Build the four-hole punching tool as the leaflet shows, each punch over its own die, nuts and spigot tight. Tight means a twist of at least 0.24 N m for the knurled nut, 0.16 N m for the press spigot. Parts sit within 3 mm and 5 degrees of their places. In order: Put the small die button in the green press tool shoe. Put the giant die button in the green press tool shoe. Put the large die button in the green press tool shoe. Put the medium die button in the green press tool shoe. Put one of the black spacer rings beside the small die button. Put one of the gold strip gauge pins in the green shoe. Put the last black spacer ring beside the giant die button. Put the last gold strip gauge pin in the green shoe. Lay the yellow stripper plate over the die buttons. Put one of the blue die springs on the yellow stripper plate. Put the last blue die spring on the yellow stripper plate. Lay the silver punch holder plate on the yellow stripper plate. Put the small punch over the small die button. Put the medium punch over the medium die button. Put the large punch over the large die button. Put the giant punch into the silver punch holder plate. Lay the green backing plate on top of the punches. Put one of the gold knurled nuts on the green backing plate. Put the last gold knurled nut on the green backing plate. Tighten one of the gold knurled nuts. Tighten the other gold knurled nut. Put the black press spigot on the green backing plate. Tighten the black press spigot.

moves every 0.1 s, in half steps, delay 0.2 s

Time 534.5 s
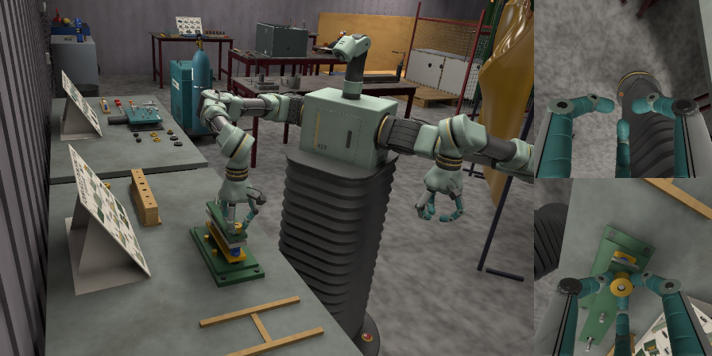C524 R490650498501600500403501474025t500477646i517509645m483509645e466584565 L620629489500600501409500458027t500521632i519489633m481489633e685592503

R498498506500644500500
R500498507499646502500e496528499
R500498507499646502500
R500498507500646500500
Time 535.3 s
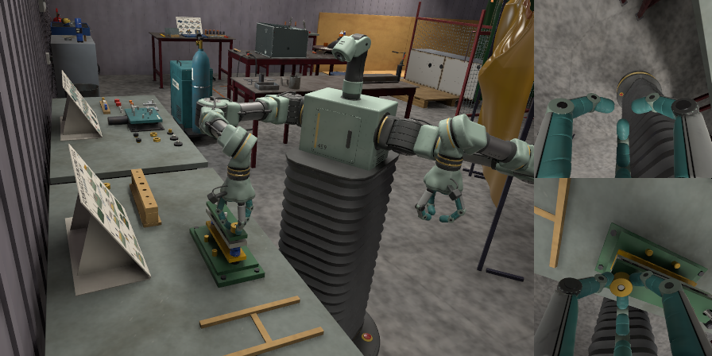C524 R490650499500600499490501599025t500477646i517509645m483509645e464591566 L620629489500600501409500458027t500521632i519489633m481489633e685592503

R500498503500646500500
R500498503500646500500e508532489
R500498503500646500500
R500496503500646500500
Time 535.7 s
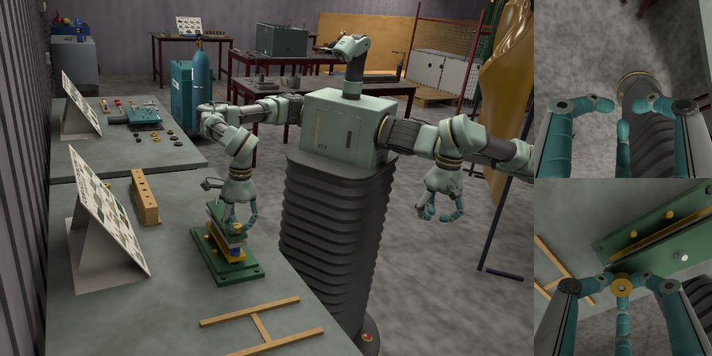C524 R491650499499600499563501578025t500477646i517510645m483509645e465594565 L620629489500600501409500458027t500521632i519489633m481489633e685592503

R499496502500646500500
R499496502500646500500
R497496500500646500500e515534486
R497496500500644500500
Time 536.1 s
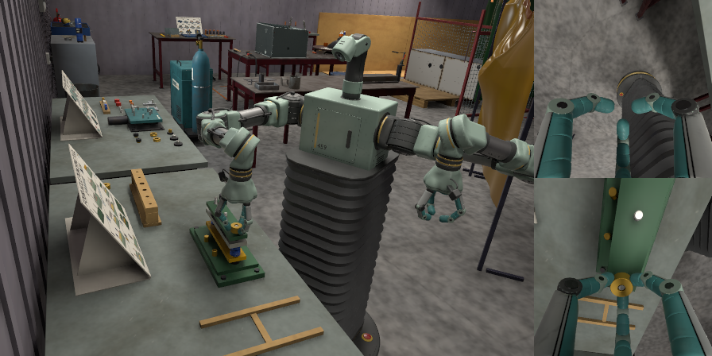C524 R491650498499600500599501489025t500477646i517510645m483510645e466600564 L620629489500600501409500458027t500521632i519489633m481489633e685592503

R496496502500644500500
R496496502500644500500
R498498503500638500500
R498498503500596500500
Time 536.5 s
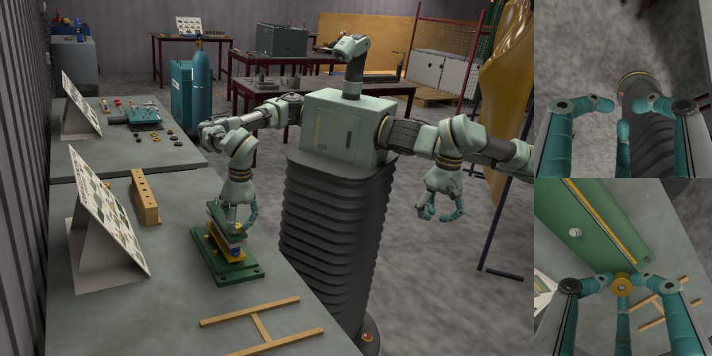C524 R491650498500600501554501416025t500478646i517510646m484510645e468606562 L620629489500600501409500458027t500521632i519489633m481489633e685592503

R498496503500548500500
hold
hold
hold
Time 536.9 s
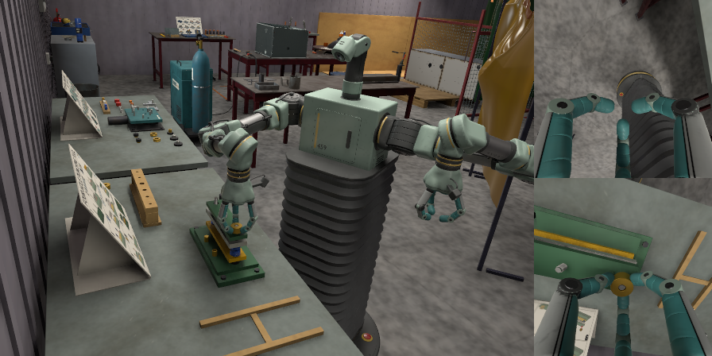C524 R490650498500600501514501401025t500478646i517510646m484510645e469609562 L620629489500600501409500458027t500521632i519489633m481489633e685592503

R499498504500498500500t500508497i489494495m511494495
R500498503500496500500t500501500i499500500m501500500
R500498503500494500500t500498500i501501500m499501500
R500496503500492500500t500497500i502501500m498501500e501490498
R500482503t500497500i502501500m497501500e498472499
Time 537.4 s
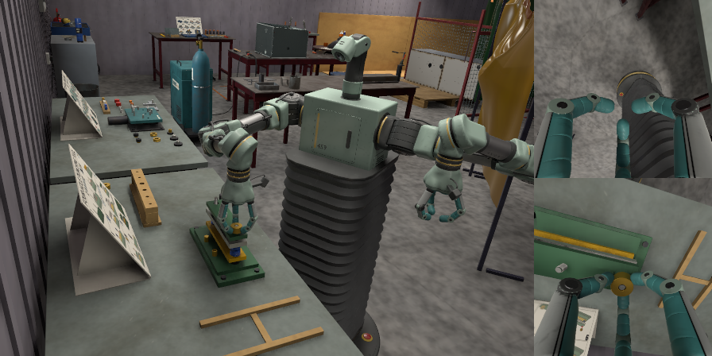C524 R490650498500600501516501401028t500476646i519511646m482511646e469609562 L620629489500600501409500458027t500521632i519489633m481489633e685592503

R498464503t500498500e497452498
R489438512t500500499e488434506
R476422522500498500500t500501500i503502500m497502500e482432517
R463436532498486499500t500499500i503502500m497502500e474444525
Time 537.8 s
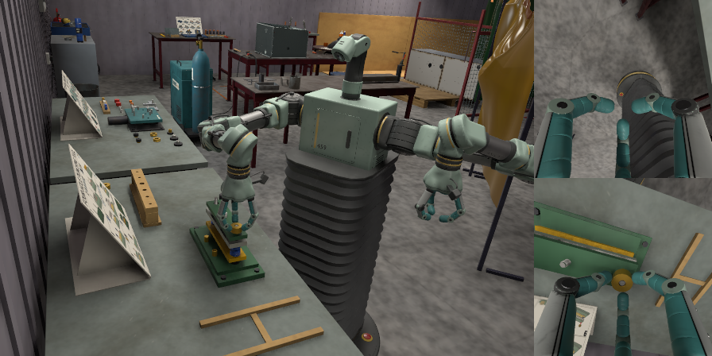C524 R490645498500600502518502402033t500473646i520512646m480512646e467601562 L620629489500600501409500458027t500521632i519489633m481489633e685592503

R455462539498472499500i503502500m497502500e469468531
R453488539498462499500t500498501
R453498539500458500500
R450502540500456500500
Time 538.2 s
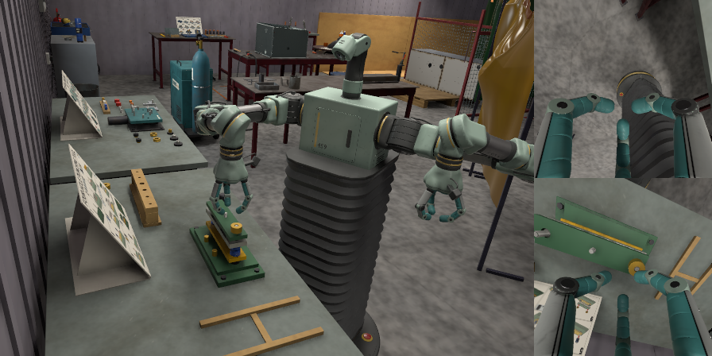C524 R483636504500600501532500405039t500473646i524514646m477514646e461594569 L620629489500600501409500458027t500521632i519489633m481489633e686591503

R446502545500456500500
R441504548498458499500
R441508548497464500500
R447510543500476500500
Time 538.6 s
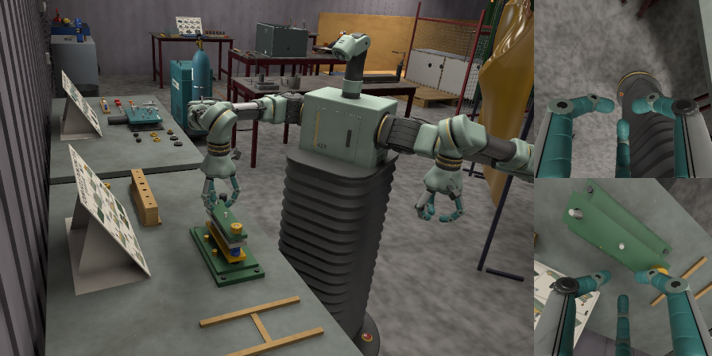C524 R473637511500600500556500417040t500472647i524514646m476514646e455593577 L620629489500600501409500458027t500521632i519489633m481489633e686592503

R460512533500488500500
R479506522
R492502511
hold
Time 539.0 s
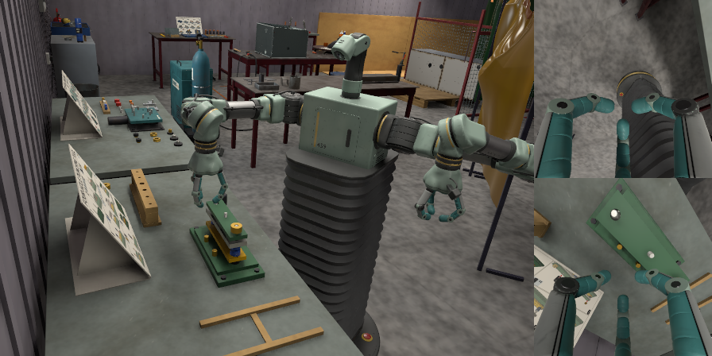C524 R466640517500600500564500424040t500472647i524514646m476514646e450594584 L620629489500600501409500458027t500521632i519489633m481489633e686592503

hold
hold
hold
B498493500
B495480500
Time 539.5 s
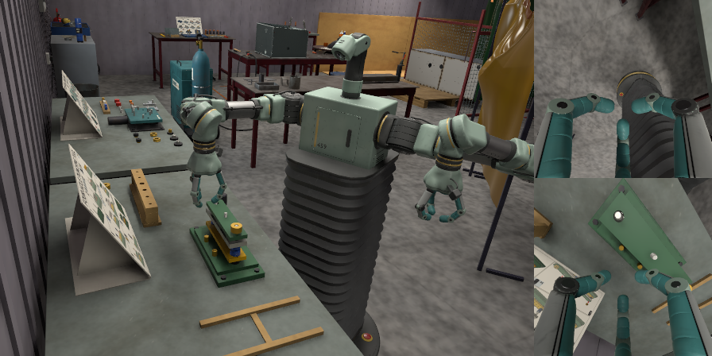C524 R465640517500600500564500423040t500472647i524514646m476514646e450594585 L620629489500600501409500458027t500521632i519489633m481489633e686592503

B491467500
B488456500
B486447500
R497498508 B485441501
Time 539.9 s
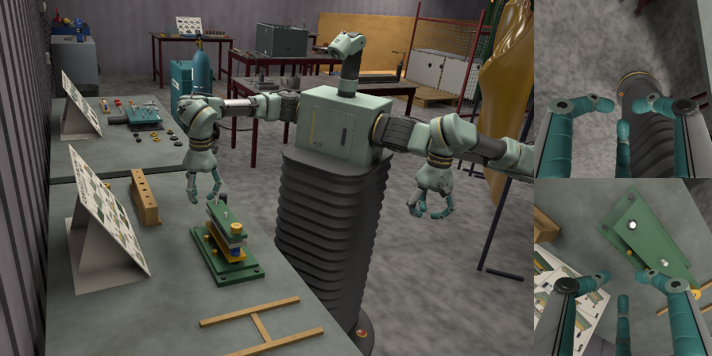C524 R458640527500600500564500423040t500472647i524514646m476514646e441594596 L612629499500600501409500458027t500521632i519489633m481489633e677591513

B485441501
B485444501
B487451500
B490461500
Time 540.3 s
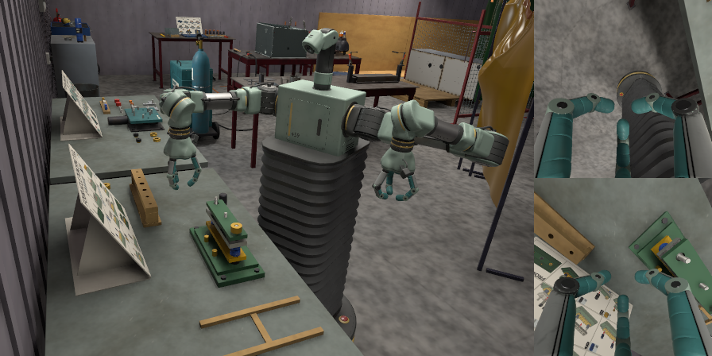C524 R440640547501600500564499424040t500472647i524514646m476514646e425594614 L595629520500600501409500458027t500521632i519489633m481489633e661592533

B493473500
B496486500
hold
hold
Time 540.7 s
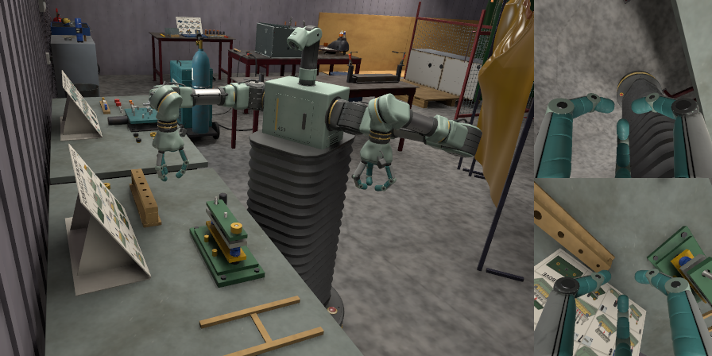C524 R431640557501600500565499424040t500472647i524514646m476514646e417594624 L586629530500600500409500458027t500521632i519489633m481489633e653592543

hold
hold
hold
hold
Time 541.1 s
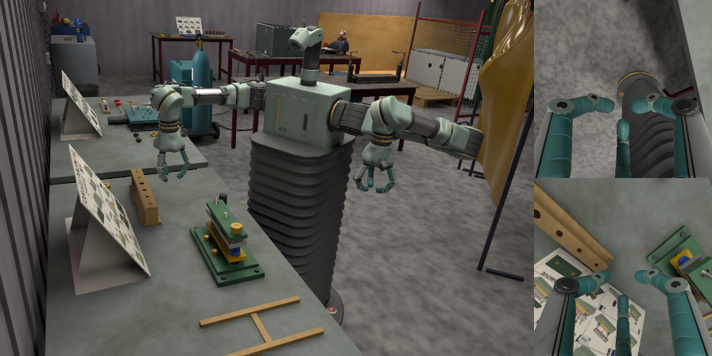C524 R433640556500600500565500424040t500472647i524514646m476514646e417594624 L588630528500600501409500458027t500521632i519489633m481489633e653592543

hold
hold
R494492505t500498500i502501501m498501501 L502498501
R479488514500498500500t500497500i503502501m496502501
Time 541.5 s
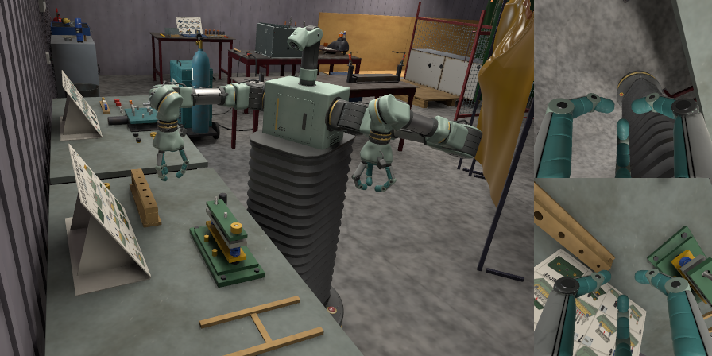C524 R432640557500600500565500424040t500472647i524514646m476514646e417594624 L587629529500600501409500458027t500521632i519489633m481489633e653592543

R452498537500492500500i503502500
R431516558500480500500m498501500
R412534576500464500500
R403542585500448500500
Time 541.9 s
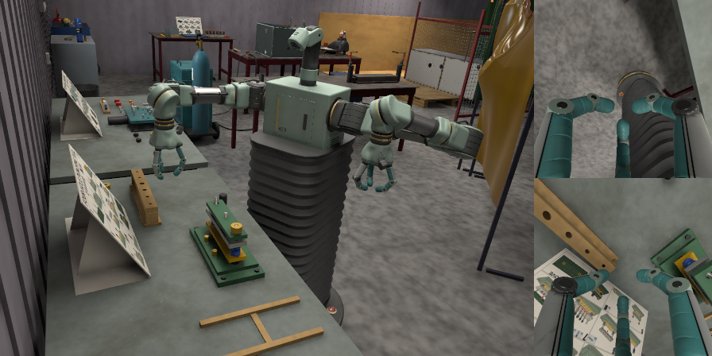C524 R426640561500600500568500427046t500469647i527516647m473516647e414593630 L587629529500600501409500457027t500521632i519489633m481489633e653591543

R403544585500434500500
R404542580500426500500
R410536575500422500500
R414532570500420500500
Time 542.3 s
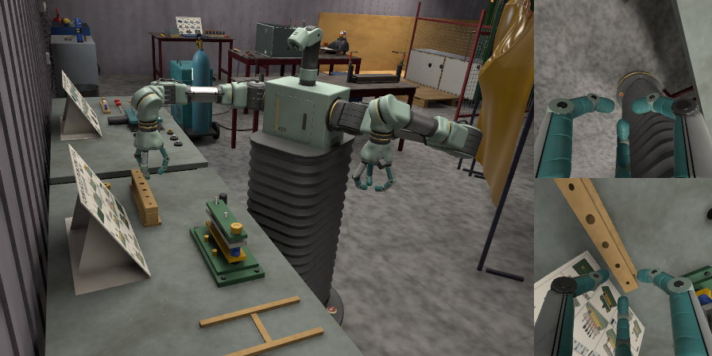C524 R409648575500600500590500456047t500469647i527516646m473516647e409596646 L587629529500600501409500458027t500521632i519489633m481489633e653592543

R418530568500420500500
R419530567500420500500
R419532567499420502500
R418536566499418502500
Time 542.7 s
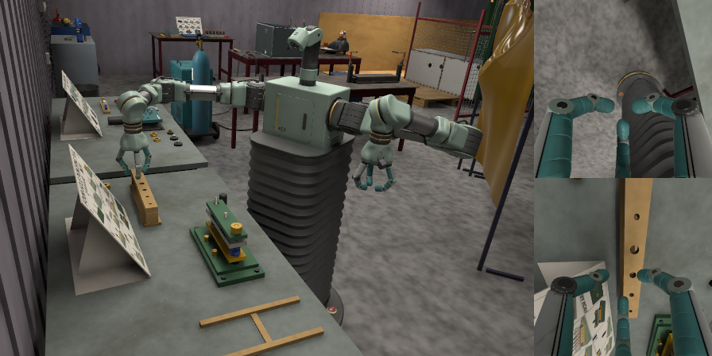C524 R393654588501600501600499504047t500469647i527516646m473516647e407596657 L587629529500600501409500458027t500521632i519489633m481489633e653592543

R415538569499418502500
R410536572500420500500
R404538577500426500500
R397542583500436500500
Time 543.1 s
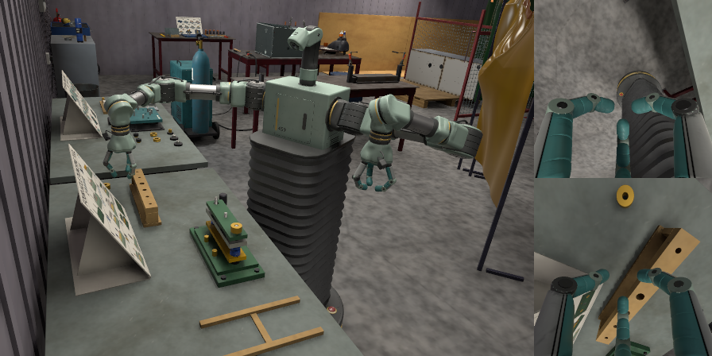C524 R378661599501600500586499551047t500469647i527516646m473516647e406597664 L587629529500600501409500458027t500521632i519489633m481489633e653592543

R404548577499450502500
R416550567499466502500
R446544544499480502500
R472536524
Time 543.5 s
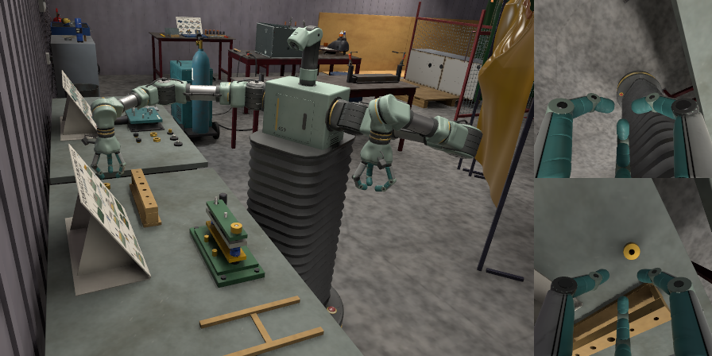C524 R361669613501600500564499576047t500469647i527516646m473516647e406600666 L587629529500600501409500458027t500521632i519489633m481489633e653592543

R491520508
hold
hold
hold
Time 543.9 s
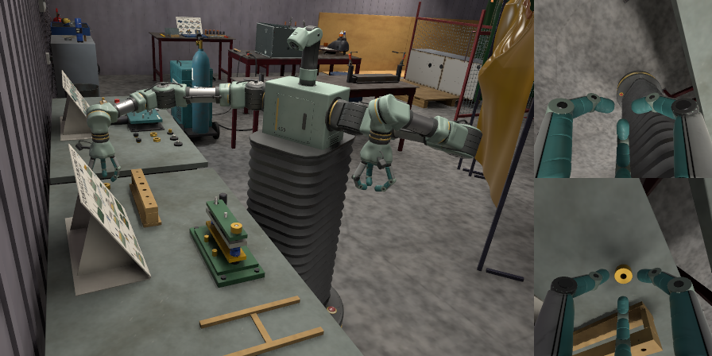C524 R357674616501600500561500579047t500469647i527516646m473516647e406603665 L587629529500600501409500458027t500521632i519489633m481489633e653592543

hold
hold
R504498501
hold
R504498501
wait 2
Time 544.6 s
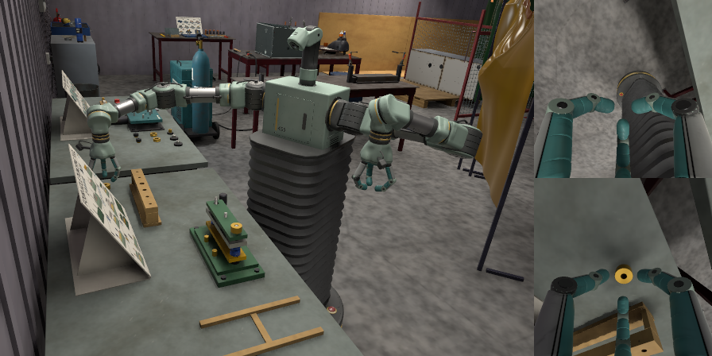C524 R357675616500600500561500579047t500469647i527516646m473516647e406603665 L587629529500600501409500458027t500521632i519489633m481489633e653592543

R502506501
R503516502
R503530502
R503536502
R503536502
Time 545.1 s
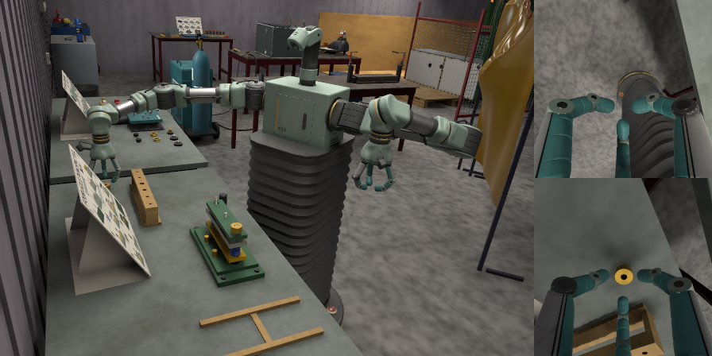C524 R357676616500600500561500579047t500469647i527516646m473516647e406604665 L587629529500600501409500458027t500521632i519489633m481489633e653592543

R503526502
R502514501
hold
hold
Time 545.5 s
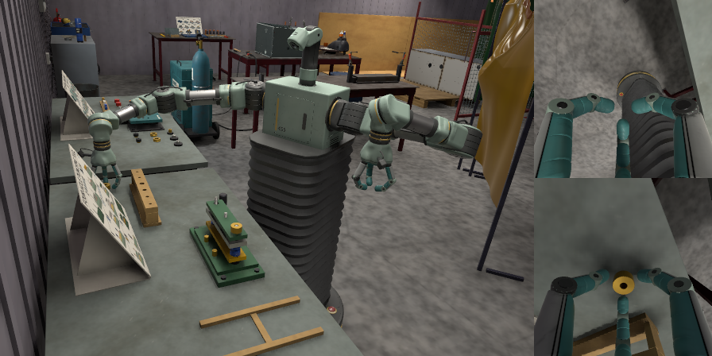C524 R357683616500600500561500579047t500469647i527516646m473516647e406608664 L587629529500600501409500458027t500521632i519489633m481489633e653592543

hold
hold
Rt500505500i496497500m504497500
hold
Rt500505500m504497500
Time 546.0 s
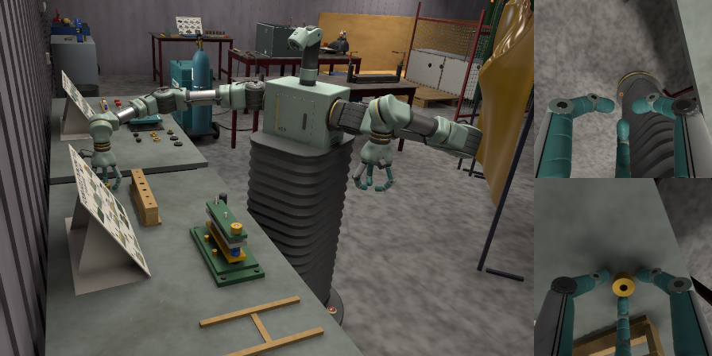C524 R357683616500600500561500579045t500470647i527516646m474516647e407608664 L587629529500600501409500458027t500521632i519489633m481489633e653591543

Rt500505500i496498500m504497500
R502498504t500505500i496498500m504498500
R502498504502502501500t500505500i496498500m504498500
Rt500505500i496498500m504498500
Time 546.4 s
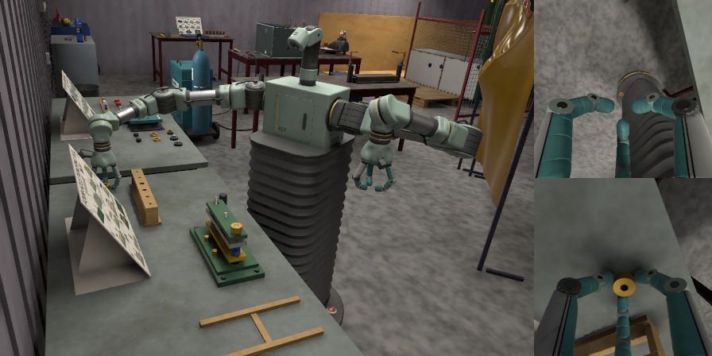C524 R357683616500600500561500579033t500477647i522513646m479512647e407608664 L587629529500600501409500458027t500521632i519489633m481489633e653591543

Rt500501500i501500500m504498500
R502500504500500500500m502499500
Rt500509496i490494495m509495495
R500500503t500516492i480489490m518490490
Rt500521490i475486486m523487486
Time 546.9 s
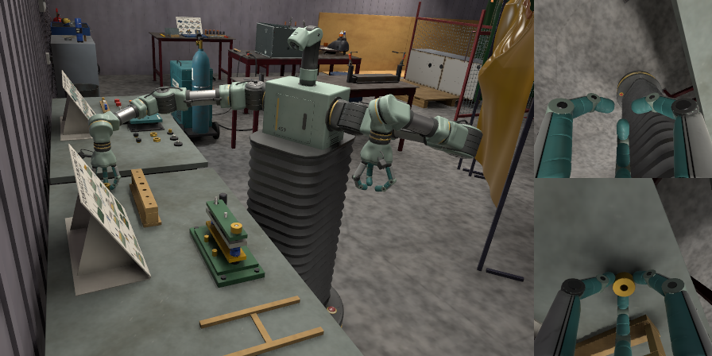C524 R357683616500600500562500579030t500478647i522512647m481511647e406608664 L587629529500600501409500458027t500521632i519489633m481489633e653592543

R502498501t500514494i483489492m516490491
Ri484489492
hold
hold
